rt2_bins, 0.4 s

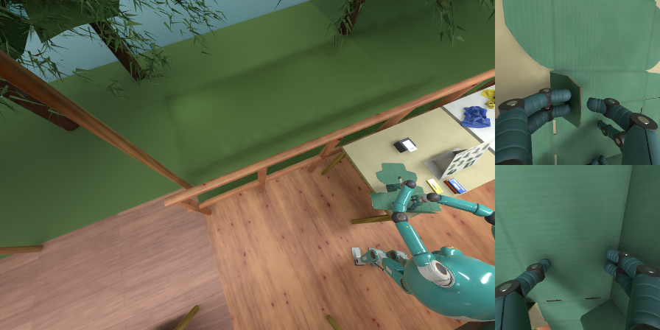R 532 3 20, -2 12 -99, -100 0 2, 81, tips 0 -50 145, 12 49 146, -12 48 146. L 664 73 54, 16 -26 -95, -3 -97 26, 21, tips 0 21 130, 12 -17 131, -12 -17 131. Base. Camera 213 1305 1616, 38 8 -92, 5 -100 -7

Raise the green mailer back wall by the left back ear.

0 128 128 128 128 128 128 95 128 128 128 128 128 128 128 128 128 133 151 120 134 127 133 240 128 124 129 128 133 128 128 133 128 128 128 128
